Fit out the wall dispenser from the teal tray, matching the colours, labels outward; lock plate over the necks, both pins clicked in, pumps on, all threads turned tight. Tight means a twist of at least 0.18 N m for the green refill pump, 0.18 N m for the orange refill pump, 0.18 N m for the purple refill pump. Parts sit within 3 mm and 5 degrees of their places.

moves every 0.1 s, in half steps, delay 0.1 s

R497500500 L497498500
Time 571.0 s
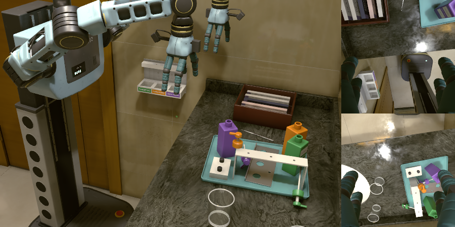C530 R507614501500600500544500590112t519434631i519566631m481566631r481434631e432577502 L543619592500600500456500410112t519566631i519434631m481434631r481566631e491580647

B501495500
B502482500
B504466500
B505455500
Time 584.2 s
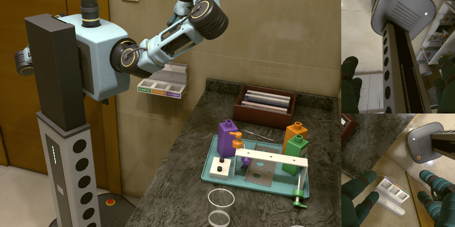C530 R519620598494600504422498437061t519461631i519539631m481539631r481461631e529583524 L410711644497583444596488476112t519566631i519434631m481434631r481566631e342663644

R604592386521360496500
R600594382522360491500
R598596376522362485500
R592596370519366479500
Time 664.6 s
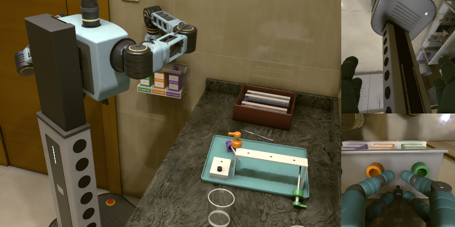C530 R482670674503600508405500532000t519492629i519505628m481514630r481487630e513618600 L410711644496583444596488476112t519566631i519434631m481434631r481566631e342663644

Rt500516491i500476484m500468481r500532481
Rt500509495i500485491m500476487r500524487
R500500497t500502499i500495497m500485494r500515494
R500502497t500495501i500505501m500494498r500505498
Rt500494502i500507502m500497499r500503499
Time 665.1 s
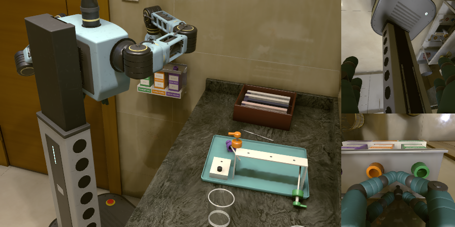C530 R482670674503600508405500532000t519490629i519506628m481514631r481486631e513618600 L410711644496583444596488476112t519566631i519434631m481434631r481566631e342663644

R500504497
R500504497t500505498i500493497m500485494r500515494
R500506497t500516492i500477486m500471484r500529484
R500506497t500525485i500466474m500460471r500540471
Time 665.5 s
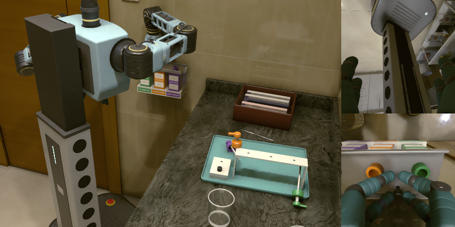C530 R482671674503600508405500532000t519493628i519503626m481513630r481487630e513619600 L410711644497583444596488476112t519566631i519434631m481434631r481566631e342663644

R500506497t500518489i500475481m500463475r500537475
R500506497t500511494i500483489m500471483r500529483
R500508497t500505498i500492495m500479490r500521490
R500508497t500498500i500501499m500488495r500512495
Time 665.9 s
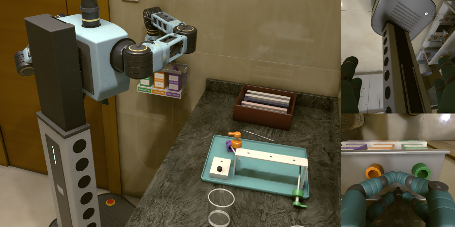C530 R482671674503600508405500532000t519492627i519503626m481513630r481487630e513619600 L410711644497583444596488476112t519566631i519434631m481434631r481566631e342663644

R500510497t500493503i500510503m500497499r500503499
Rt500493502
Rt500501500i500499500m500489496r500511496
Rt500516491i500477486m500470483r500529483
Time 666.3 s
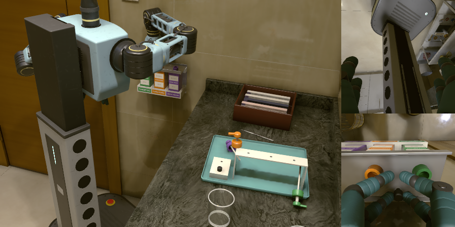C530 R482672674503600508405500532004t519488629i519508628m481514630r481487630e513620600 L410711644496583444596488476112t519566631i519434631m481434631r481566631e342663644

R500502497t500529481i500461468m500456465r500544465
Rt500528479i500463464m500453456r500547456
Rt500522485i500470473m500457464r500543464
Rt500516490i500477481m500462473r500538473
